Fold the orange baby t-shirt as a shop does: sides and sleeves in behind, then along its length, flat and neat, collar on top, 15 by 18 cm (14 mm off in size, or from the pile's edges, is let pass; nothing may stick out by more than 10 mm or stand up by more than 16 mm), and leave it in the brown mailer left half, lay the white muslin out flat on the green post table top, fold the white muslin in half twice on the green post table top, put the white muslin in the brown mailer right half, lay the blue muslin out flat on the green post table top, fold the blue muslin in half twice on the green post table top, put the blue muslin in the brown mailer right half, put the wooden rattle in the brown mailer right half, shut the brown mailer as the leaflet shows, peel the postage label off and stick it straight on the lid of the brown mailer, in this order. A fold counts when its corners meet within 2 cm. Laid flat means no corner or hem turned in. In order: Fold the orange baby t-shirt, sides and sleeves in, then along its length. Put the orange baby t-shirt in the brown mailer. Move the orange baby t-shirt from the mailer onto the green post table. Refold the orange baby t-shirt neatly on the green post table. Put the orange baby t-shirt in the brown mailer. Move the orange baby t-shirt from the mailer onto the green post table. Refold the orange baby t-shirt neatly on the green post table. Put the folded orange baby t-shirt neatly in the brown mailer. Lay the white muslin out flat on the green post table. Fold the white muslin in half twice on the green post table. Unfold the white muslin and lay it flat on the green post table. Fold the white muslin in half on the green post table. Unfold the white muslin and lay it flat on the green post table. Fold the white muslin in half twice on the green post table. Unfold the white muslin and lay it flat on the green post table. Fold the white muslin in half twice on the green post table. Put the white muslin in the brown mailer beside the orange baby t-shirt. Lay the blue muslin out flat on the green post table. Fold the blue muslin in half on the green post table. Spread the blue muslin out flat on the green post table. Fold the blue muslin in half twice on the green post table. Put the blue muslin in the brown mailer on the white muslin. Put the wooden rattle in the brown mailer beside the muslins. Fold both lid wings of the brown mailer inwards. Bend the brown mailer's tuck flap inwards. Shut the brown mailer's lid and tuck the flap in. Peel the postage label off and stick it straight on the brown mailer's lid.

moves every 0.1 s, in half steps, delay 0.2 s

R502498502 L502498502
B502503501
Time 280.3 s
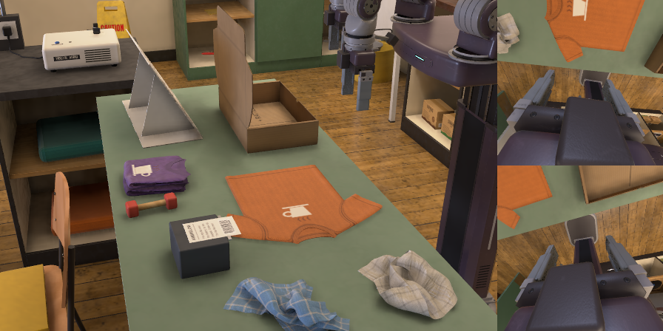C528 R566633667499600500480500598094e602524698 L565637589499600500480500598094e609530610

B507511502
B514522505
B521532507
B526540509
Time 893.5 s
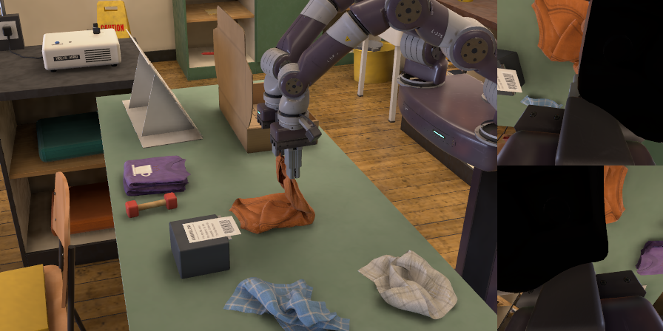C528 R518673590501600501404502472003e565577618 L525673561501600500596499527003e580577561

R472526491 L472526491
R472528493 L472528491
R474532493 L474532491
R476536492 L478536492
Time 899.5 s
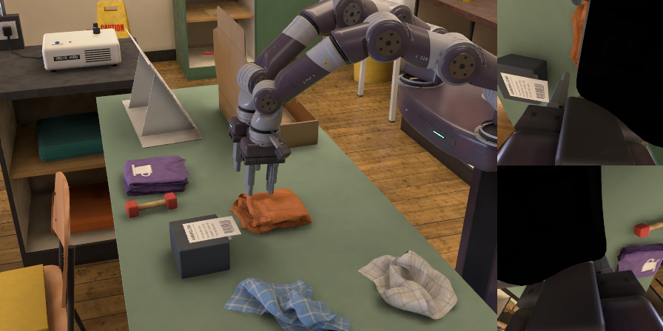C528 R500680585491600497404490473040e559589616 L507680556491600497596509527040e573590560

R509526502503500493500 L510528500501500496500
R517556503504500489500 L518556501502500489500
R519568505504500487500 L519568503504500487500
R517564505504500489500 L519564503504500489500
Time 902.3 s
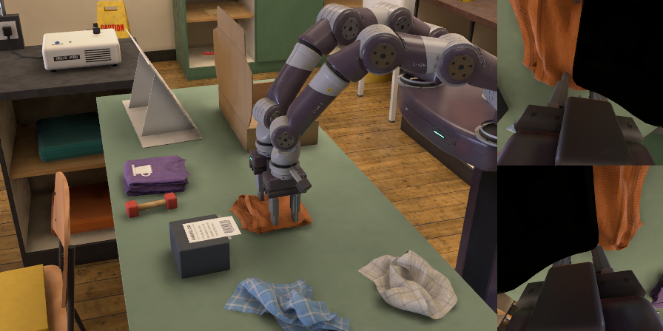C528 R515703589501600501404501472040e558597614 L522702560501600500596499528040e572597561

R522458506 L522460506
R539476511 L537476511
R543486512 L543484512
R541492513 L541490511
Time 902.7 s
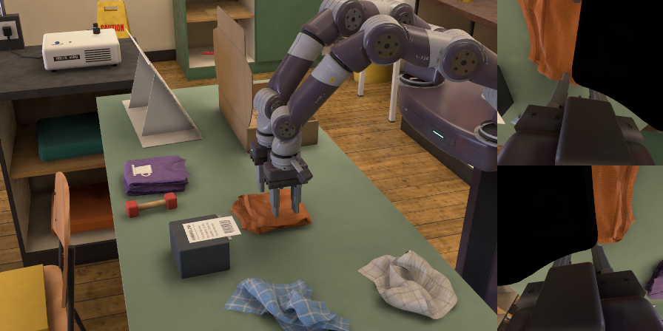C528 R518696590501600501404501472040e561589615 L525695560501600500596499528040e575588561

R526512507 L526514507
R509534502 L509536504
R500542500 L502542502
R500534502 L500534500
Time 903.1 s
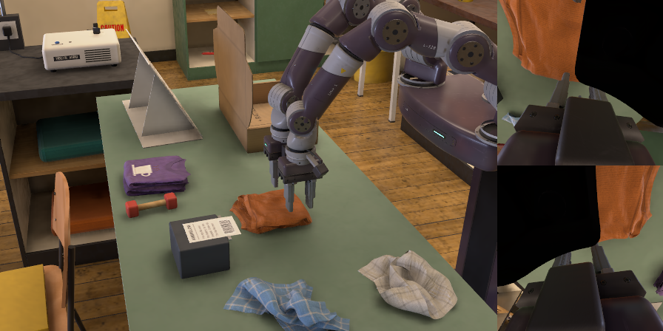C528 R525697592501600501404501472040e562588615 L532697562501600500596499528040e576588562

R502518502 L502518500
R504508501 L504506499
hold
R502496500 L502498502
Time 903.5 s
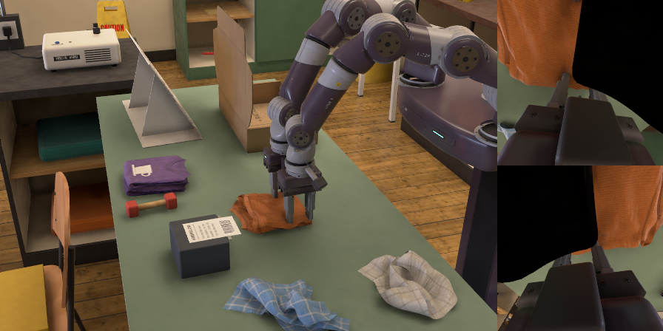C528 R524703592501600501404501472040e561592614 L532703562501600500596499528040e574591562

R500474500e500502500 L500474502e500480502
R500448500 L500448500
R502434502e507448507 L500438500e510478498
R502436500 L500436500
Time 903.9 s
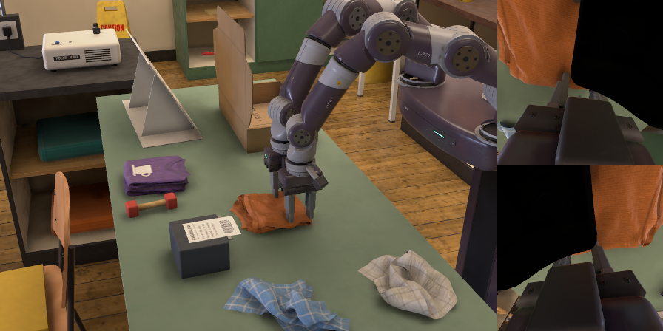C528 R524700591501600501404501472040e563588615 L531699562501600500596499528040e575586562

R498438498 L498434500
R496440499 L498440500
R498462500 L498464500
L500488500
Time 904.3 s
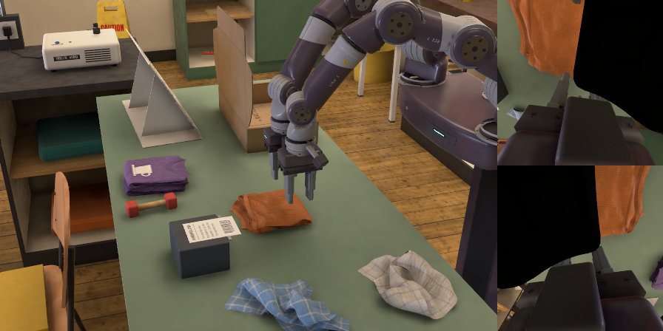C528 R524686591501600501404501472040e565578617 L531685562500600500596500528040e580578562

hold
hold
R497500496496500501497 L504498501500494500503
R491500494492500500493 L504500501498488500507
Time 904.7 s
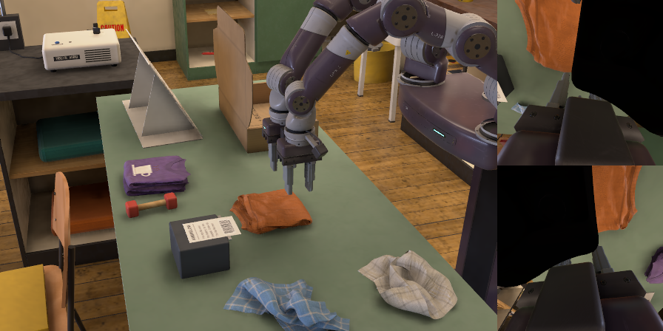C528 R523683591501600501404501472040e566577617 L531683562501600500596499528040e581578562

R482502491488500500500 L504502501498482500500
R475504486486500499494 L506502501500478500505
R468504484484500499500 L509502502500474500500
R466502482482500499494 L509504502500472500506
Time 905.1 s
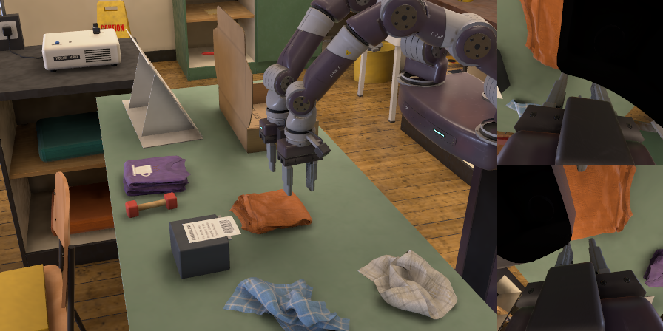C528 R520683589501600494404499472027e563580619 L531683562501600500593500538052e581578562

R466502482480500500500 L509504502500472500500
R466502484480498500495 L508502500500470500506
R468502484480498500500 L506502501500470500500
R470504483480500500494 L506504501500470500505
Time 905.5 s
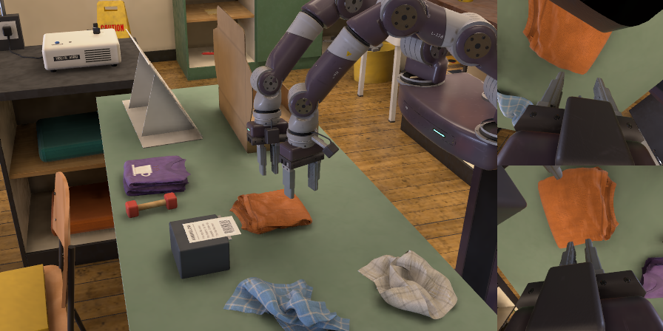C528 R512684585502598480404497472016e558585621 L533684563501600500582499557064e581578562

R476504482480500500500 L506504501498472500500
R481504483482500499500 L504504501498472500503
R483504485486500501500 L503504504500470500500
R487504484492500501500 L501504504500470500503
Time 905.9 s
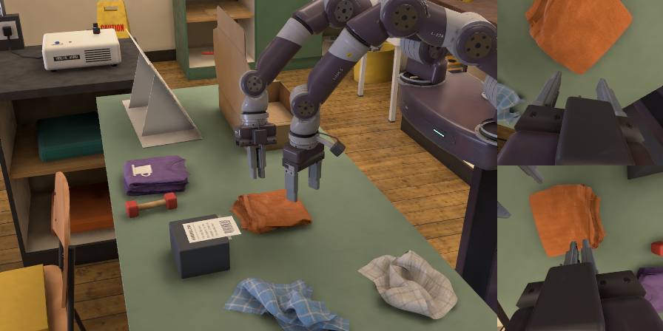C528 R506686581504594466404494472010e554591623 L533685563501600499567500574072e581578563

R489504484494500501500 L499504506500472500500
R489504484494500501503 L498504511500472500500
R489506484 L499504514500470500500
R490506481496500503500 L497504517500470500505
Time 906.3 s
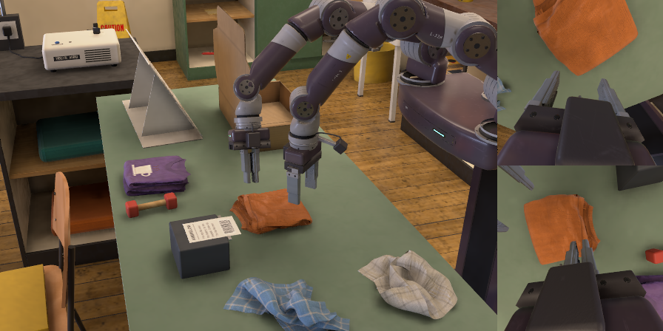C528 R502687578504592460404492472010e553595623 L533687564501600500548500588075e580579563

R492506481496500503500 L495504517500472500500
R492506479496500501497 L495504519500472500503
R492506479496500501500 L495504519500470500500
R494508481496500501500 L495504519498470500500
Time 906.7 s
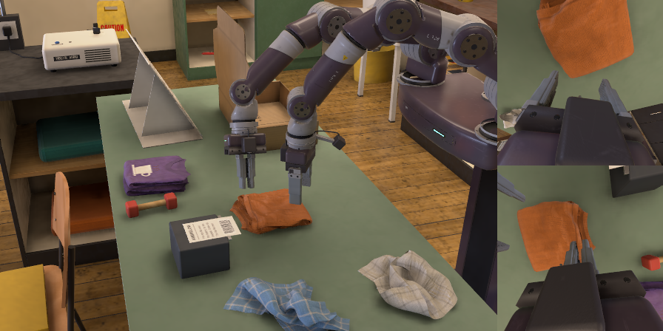C528 R500689574503591458404490472012e552600621 L532688568501600500527500596083e579581566

R497508482496500501500 L495506519498472500500
R497510482496500503495 L495508519500472502505
R497512482496500503500 L495508517500472502500
R497512484494500501500 L496510513500472500500
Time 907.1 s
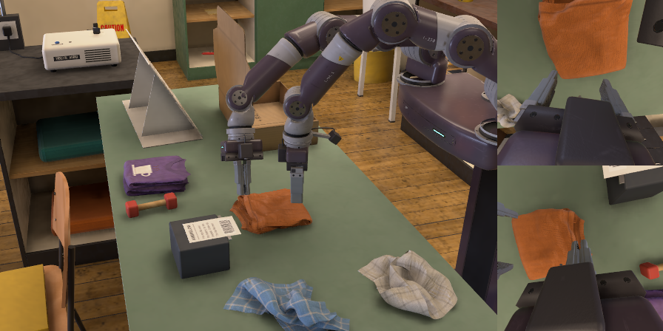C528 R498691569503590456404489472000e551605620 L530690572501600499504501600088e578583568

R500516488 L498512511500470500500
R500520490496500501500 L500514508500472500504
R502524489 L501518506500478502500
R503528493498500502500 L502522502500486502500
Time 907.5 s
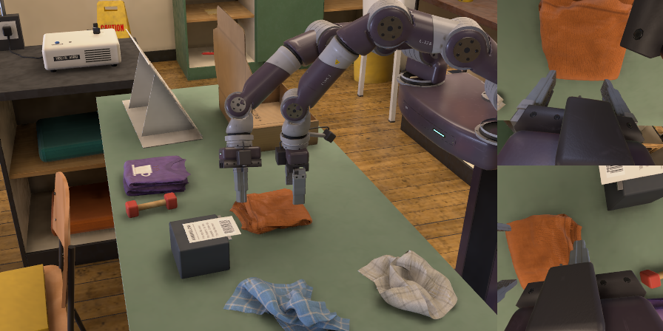C528 R497695566503588453405488472000e550611619 L529692575501600500482501598092e577586570

R503530495 L502528500500492500500
R504532499 L502530500
R502522500 L502524500
R502512500 L502516502
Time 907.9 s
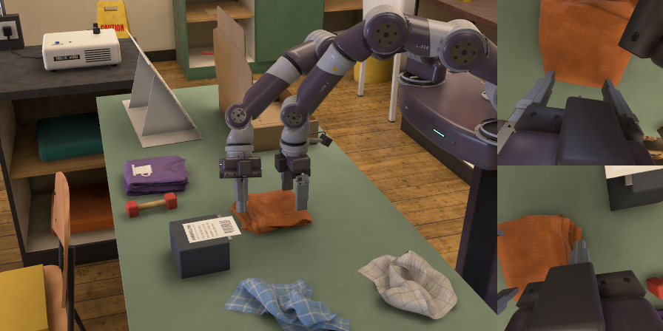C528 R497702564502588452405487472000e550617618 L529698575501600500472501596092e575591570

R504506501 L504510501
R504504501 L504508499
L502506500
hold
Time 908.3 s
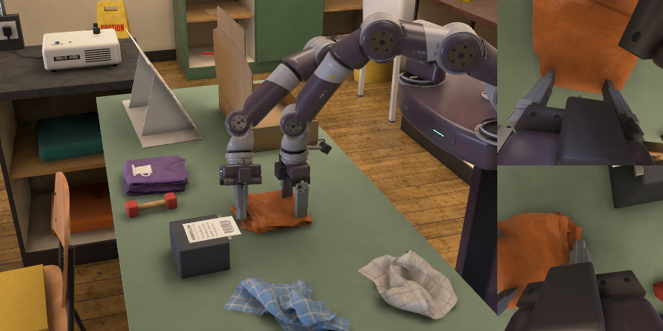C528 R497704564502588452405487473000e550619618 L529702575501600500472501596092e574593570

hold
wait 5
L500500498
hold
hold
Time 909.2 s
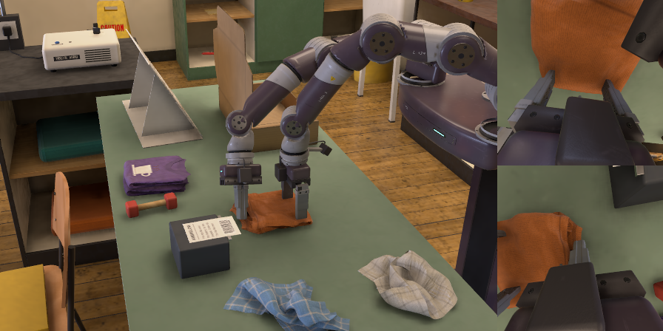C528 R497704564501588452405487473000e550619618 L529703575501600500472500596092e574593570

hold
R502506502 L504500501
R500508502 L509498504
L511498504
L509500504
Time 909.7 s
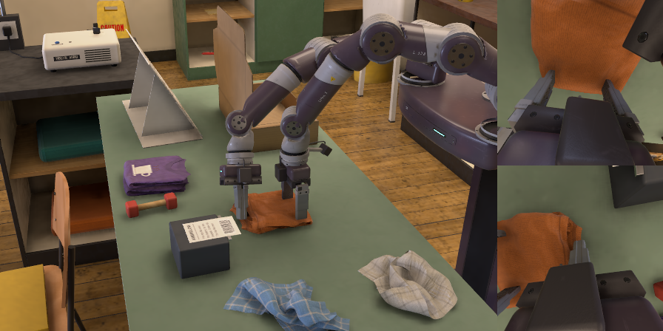C528 R497704564502588452405487473000e550620618 L530703576501600500472500596092e574593570

L507500505
L507500505
L509500504
L509498504
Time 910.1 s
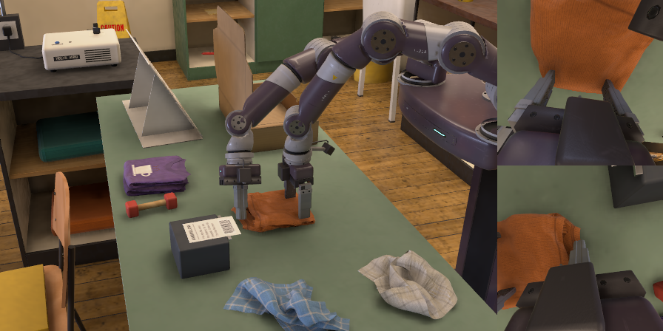C528 R497704564502588452405487473000e550620618 L531703577501600500472500596092e575592571

L509500502
L509500502
hold
L504500501
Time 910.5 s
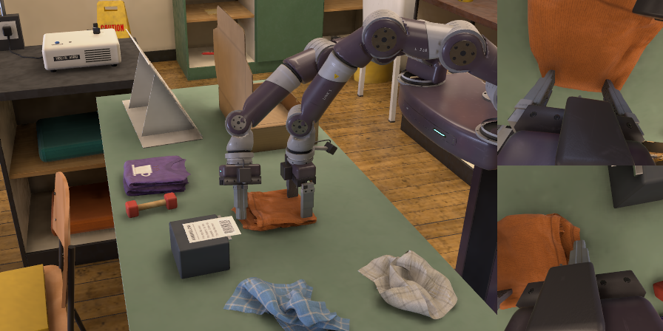C528 R497704564502588452405487473000e550620618 L533703577501600500472500596092e575591572

hold
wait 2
R503508504 L502502502
L502504502
R503506504 L500504500
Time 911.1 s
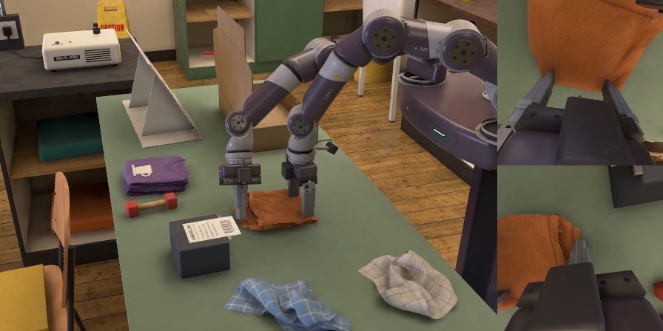C528 R497704565502588452405487473000e550620618 L533703577501600500472500596092e575591572

L500500500
R503498504 L502492500
R501488506 L502482500
R500470510500500500500 L500468500
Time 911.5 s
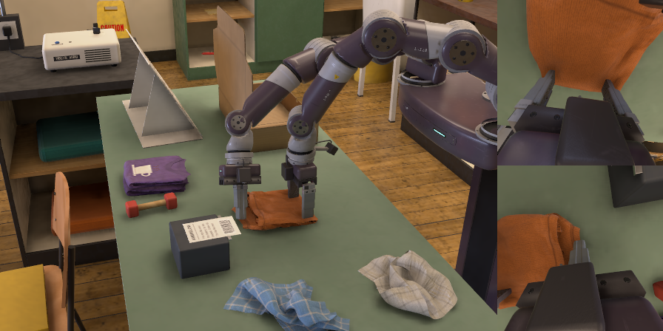C528 R497704565502588452405487473000e550619618 L533703578501600500472500596092e575591572

R499454516500500500510 L498460500
R500460522502500500506 L494468499
R501472528504500501500 L491480498
R501472536507500503503 L487480494
